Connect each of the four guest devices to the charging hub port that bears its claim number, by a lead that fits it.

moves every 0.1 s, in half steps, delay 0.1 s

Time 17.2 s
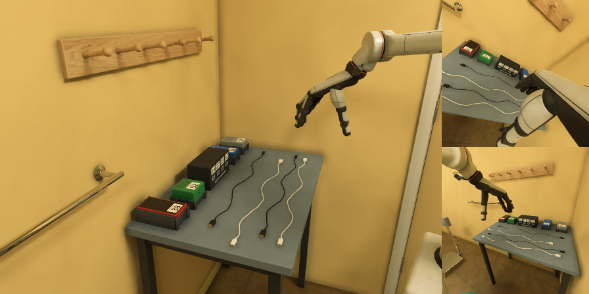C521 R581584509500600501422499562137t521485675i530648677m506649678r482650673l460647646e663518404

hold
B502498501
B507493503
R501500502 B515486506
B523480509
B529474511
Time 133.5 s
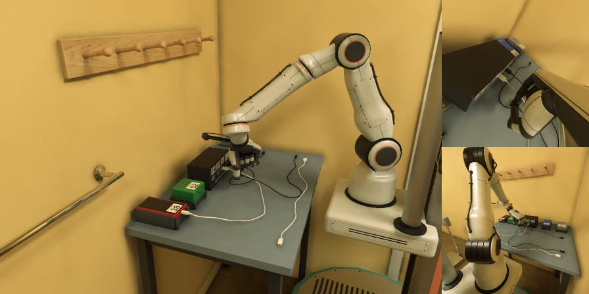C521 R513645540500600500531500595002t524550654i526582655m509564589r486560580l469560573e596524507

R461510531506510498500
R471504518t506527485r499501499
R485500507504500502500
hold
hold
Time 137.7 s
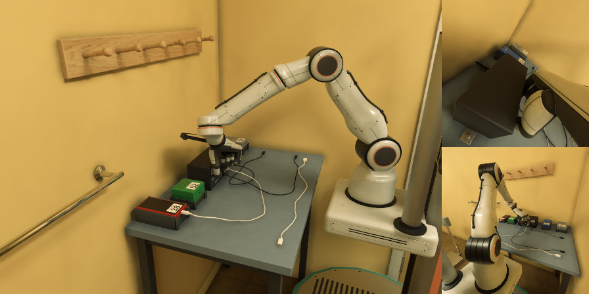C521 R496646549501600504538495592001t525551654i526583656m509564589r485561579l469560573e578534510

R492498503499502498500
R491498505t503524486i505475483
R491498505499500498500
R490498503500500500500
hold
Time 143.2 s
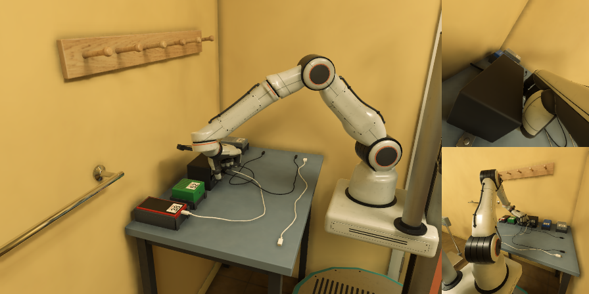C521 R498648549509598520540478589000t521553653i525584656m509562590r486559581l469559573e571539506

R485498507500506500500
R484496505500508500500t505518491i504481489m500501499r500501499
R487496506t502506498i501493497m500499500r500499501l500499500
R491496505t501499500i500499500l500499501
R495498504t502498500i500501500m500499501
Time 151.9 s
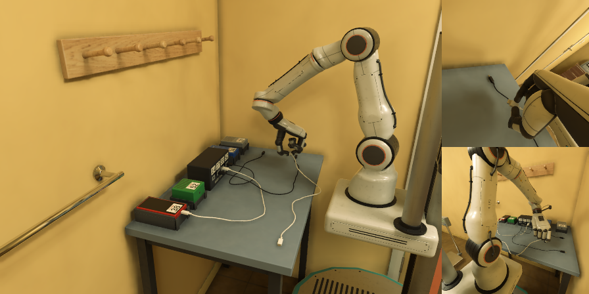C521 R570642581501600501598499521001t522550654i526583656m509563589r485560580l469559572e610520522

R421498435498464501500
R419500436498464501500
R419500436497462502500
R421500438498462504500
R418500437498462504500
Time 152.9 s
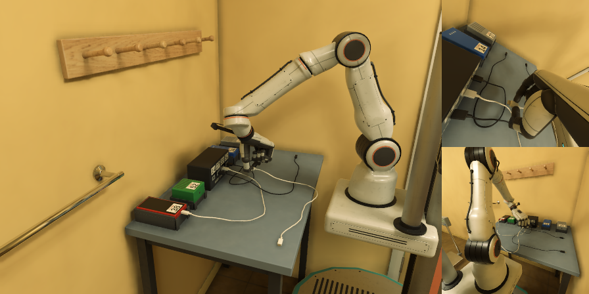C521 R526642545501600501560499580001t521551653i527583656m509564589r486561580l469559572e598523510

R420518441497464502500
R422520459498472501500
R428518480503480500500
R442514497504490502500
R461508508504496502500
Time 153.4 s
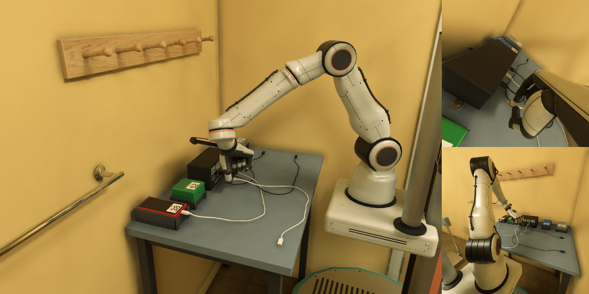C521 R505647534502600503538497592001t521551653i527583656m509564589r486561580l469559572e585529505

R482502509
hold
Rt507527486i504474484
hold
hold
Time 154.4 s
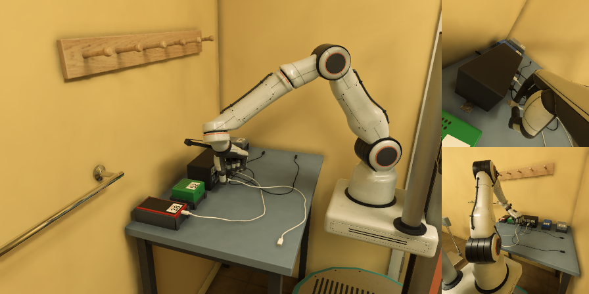C521 R501647535501600504537496593002t521551654i525583657m509564589r486561580l469559572e581531505

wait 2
R494498502500506500500
R485496504500510500500
R481496505500512500500
R479496506500510500500
R484498505500506500500
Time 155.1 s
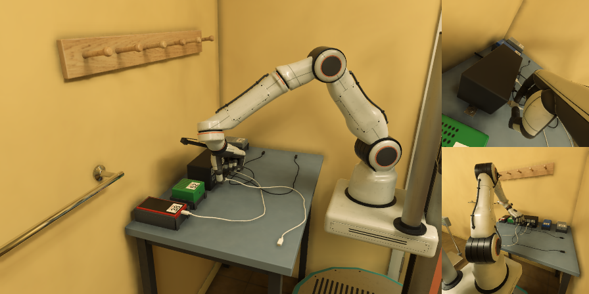C521 R498647536502600504543495590002t521551654i525583657m509564589r486561580l469559572e578534505

R489498506
R494498505
R495498504
R497498502
R497498502
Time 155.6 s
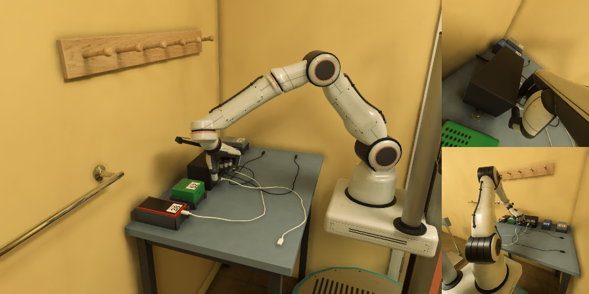C521 R495647537502600504545495589002t521551654i525583657m509564589r486561580l469559572e575536506

hold
R497498502
R497498502498502501500
hold
hold
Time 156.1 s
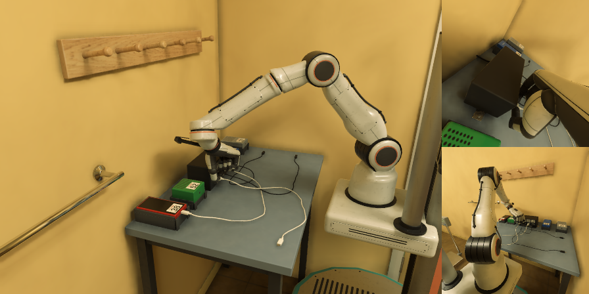C521 R494647537502600504546496589001t521551654i525583657m509564589r486561580l469559572e574537506

R497498502
R495498504
R495498504500500500500
R494498505
R492498503
R491498505501502502500
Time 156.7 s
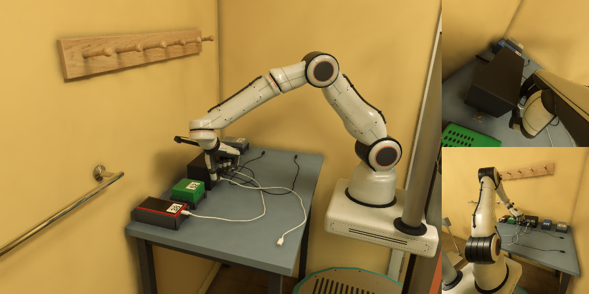C521 R494646537502600504547496588001t520551654i525583657m509564589r486561580l469559572e574537506

R491498505
R491498505
R491498505
R489498506
hold
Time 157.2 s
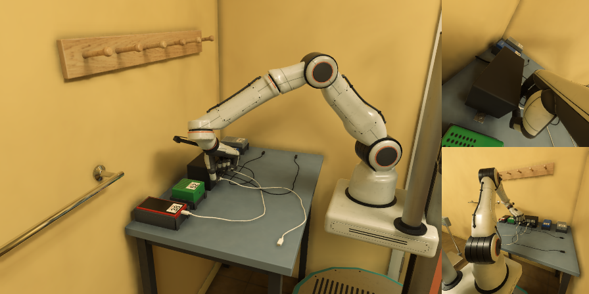C521 R493646537502600504548495588001t519552654i525583657m509564589r486561580l469559572e573538506

R488498507
hold
R489498506
R491498505
R489498506
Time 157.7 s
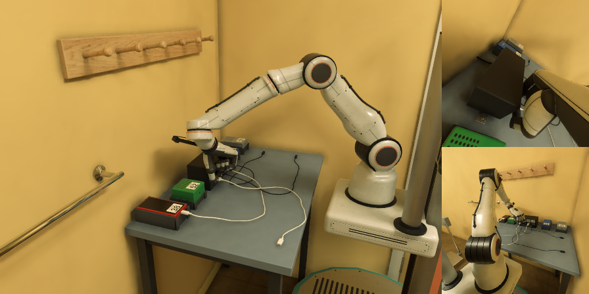C521 R492646538502600504548495588001t519552654i525583658m509564589r486561580l469559572e572538506

R489498506498500501500
R491500505
R494500505
R494500505t506521489i504478487
R495500504t502507497i501492496
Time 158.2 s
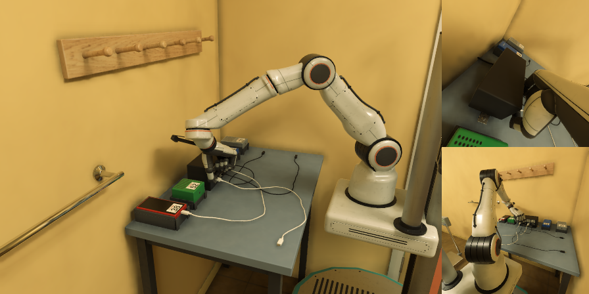C521 R491646538501600504548496587001t520552654i525583658m509564589r486561580l469559572e572539506

R500500503t500499500i499501500
Rt499498500i497502500
R503500500t500497500i499503500
Rt500496500i499503500
R504498502t501493501i499506500m500499502r500499502l500499502
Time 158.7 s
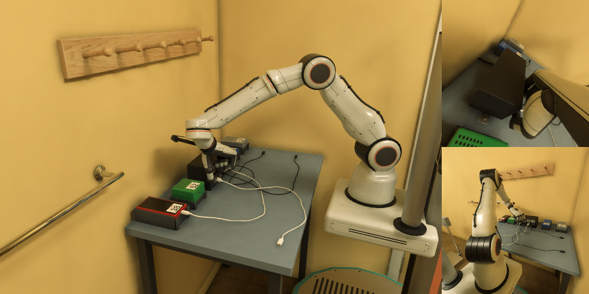C521 R491646538501600504548496587004t520550654i525585658m509564589r486561580l469559572e572539506

R507490499t503490501i499507499m500499508r500500505
R512480499499498498500t505491501i500504499m500497511r500498505l501497507
R525472493497490500500t505493500m500498511r500495506l501499504
R540470486495482504500t503499500m500500508r500496506l501498507
R555478480495484504500t500502500r500498505l501499506
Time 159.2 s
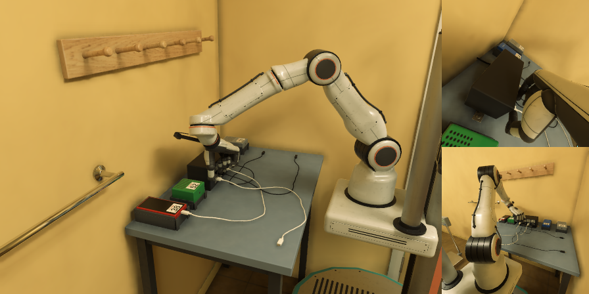C521 R494642537501600502543497590017t525539655i525592657m509561601r486557587l469557578e576535506

R561486477496490501500t499504500m500501503
R548494483r500500503
R531496488l501500501
R516500495r500501502
Rr500501502
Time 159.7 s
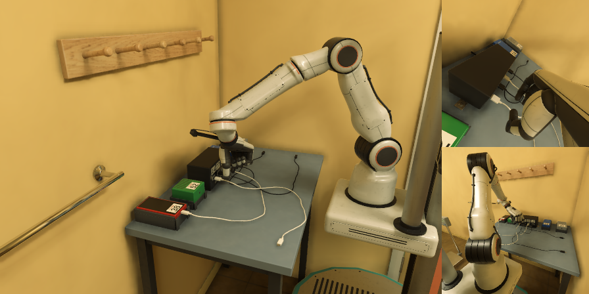C521 R506640532499600500537500593014t524542655i525592657m509562605r486556592l470556584e589527505

hold
hold
R491502505508500497500t500501500i500498500
R477506510516500495500t500503499i500496499m500500499r500500499
R461514512524500491500t500501500i500498500m500500501r500501500
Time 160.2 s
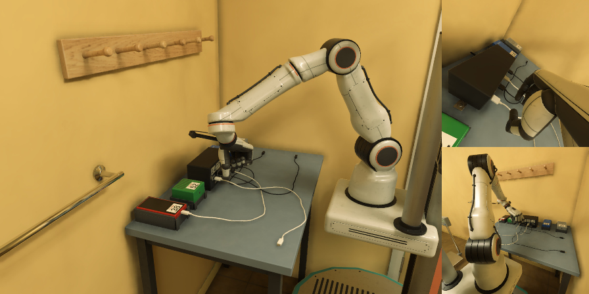C521 R505640533501600504538496593013t524543655i525591657m509562605r486557594l470556584e588528505

R457518516527500489500t501504498i501496498m500500499r500500498l500500499
R466524514521500491500t500499500i500501500m500500501r500500501l500500501
R477526510512500496500
R488522507i499502501r500500501l500500501
R494518505501498502500
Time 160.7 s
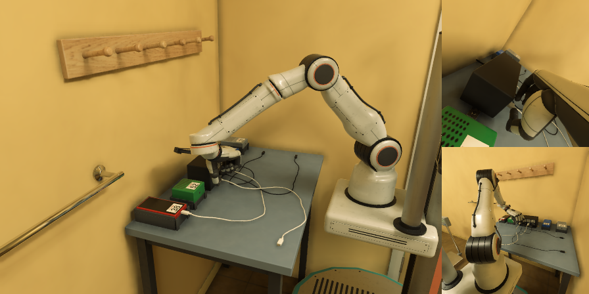C521 R496646537509597521537477590011t524544654i525590656m509562605r486557594l470556585e572538501

hold
R501500502
hold
Rt500504500i500497500
Rt500506500i501495500
hold
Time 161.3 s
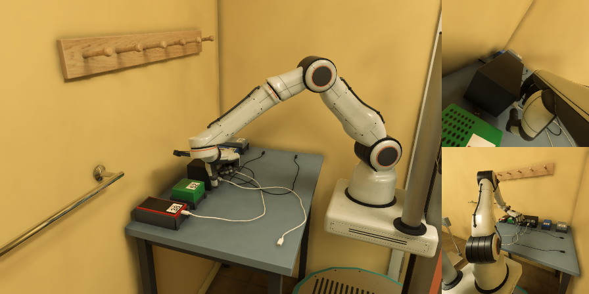C521 R495648537508597521536477590011t524544654i525590657m509562606r486557594l470556585e571540501

Ri501495500
Rt500502500i500495500
Rt500501499i500496498m500500499r500500499
Rt501512493i502487492m500500496r500501496l501500497
Rt503522488i505478486m500499495r500500496l501501496
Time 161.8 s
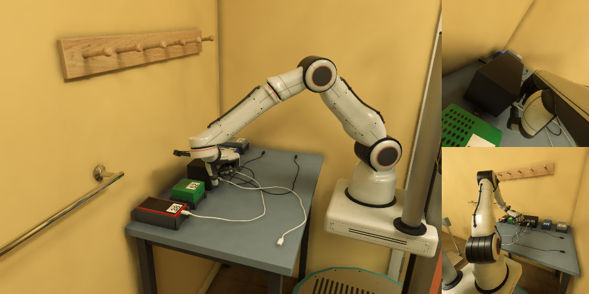C521 R495648537508597521536477590003t524549655i525584657m509562605r486557594l470556585e571540501

Rt504525486i505477485m500500495r500500496
R498498501500504500500t504525487i505476486m500500495r500500496l501501496
R496496501500506500500m500500495r500500496
R494496502500508500500t504524488m500500496r500500496l501501497
R490496503500508500500m500500496r499501496l500501497
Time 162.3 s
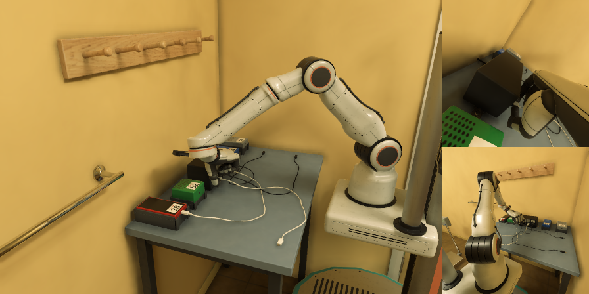C521 R495648537509597521539477589000t524551652i526582655m509562597r486557587l470557579e570541501

R488496504500506500500i505475486m500500496r499501496l500501497
R488496504m500500496r500501496l500501497
R488498507500498500500i505475485m500501497r500501497l500501497
R486500508500494500500
R486500508500490500500m500502498r499502498l500501498
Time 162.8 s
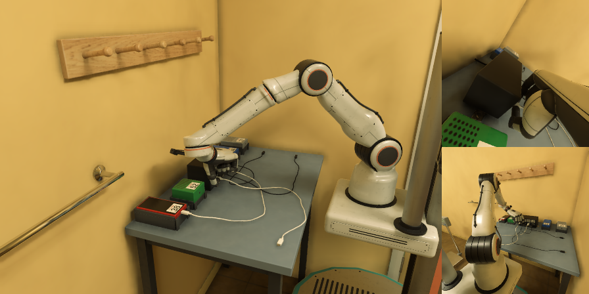C521 R494648537510597520543477587000t522552653i526583656m509562591r486558582l469559574e568543502

R486500508500490500500
R483498508500498500500
R481498508500504500500r500502499
R479498506500506500500
R484496505499506498500t506518492i503480489
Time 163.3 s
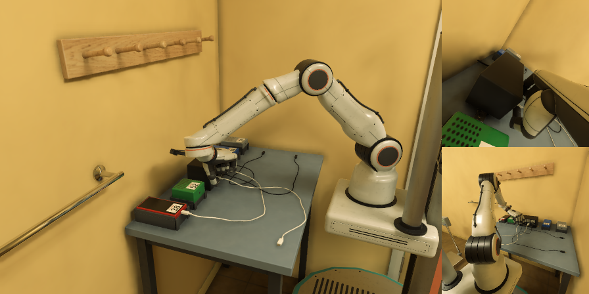C521 R493648538509597521541478588000t519552652i526583656m509564589r486560580l469560572e568543502

R487496506t502506498i501493497r500499500
R491496505500500500500t500499500i498500500
R487498506t499499500i495501500
R498498501t501498500i499501499
Rt501497500i499501499
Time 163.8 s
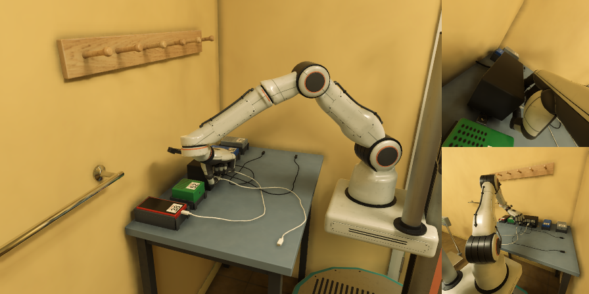C521 R491648538509597521546478586002t519551653i527585657m509564589r486560580l469560572e566544502

Rt501493501i499505499m500499503r500499502l500499502
R504498502t502493501i498506499m500499508r500496504
R506496501t503495501i498506499m500497510r500498509l501497507
R510486500497498500500t503498501i498502500m500499510r500499507l501498504
R513474497494498502500i500499500m500500508r500500505l501498507
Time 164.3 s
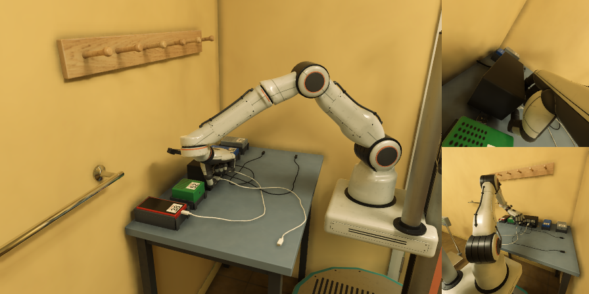C521 R492648538510597520544478587012t522544654i525592656m509562597r486557584l469558575e566544502

R525472496485494507500t502499501r500500503l501499506
R536476494476490511500i500499500r500500503
R550480489474490513500m499500501r500500503
R558486483479492509500r500500503l500500501
R552492482488494504500m500500501
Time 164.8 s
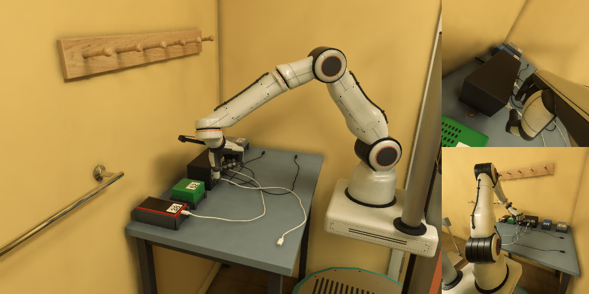C521 R499642535502600505539495592013t524542655i525591656m509562604r486557591l470556584e581532505

R540496486496498501500
R521498494
R507498499
hold
hold
